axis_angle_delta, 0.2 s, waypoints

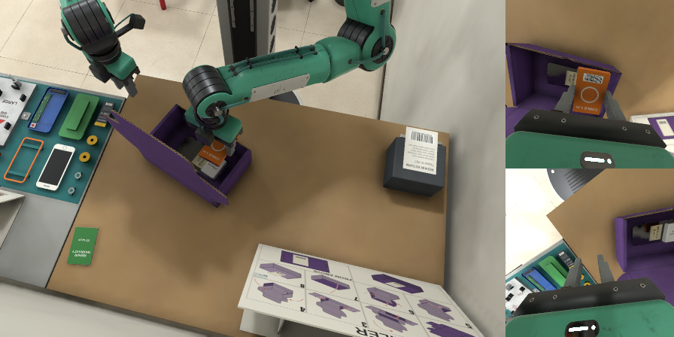R 391 -144 147, 0 0 -100, 31 95 0, 30. L 459 109 117, 1 0 -100, 24 97 0, 55. Base. Camera 790 302 876, -36 -12 -93, -28 96 -2

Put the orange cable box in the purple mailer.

right position: 0.0 0.0 0.0; rotation: -0.97 -0.25 0.02 0.1
left position: -0.2 -5.2 0.0; rotation: 0.00 0.02 -1.00 2.5; gripper: 5.3
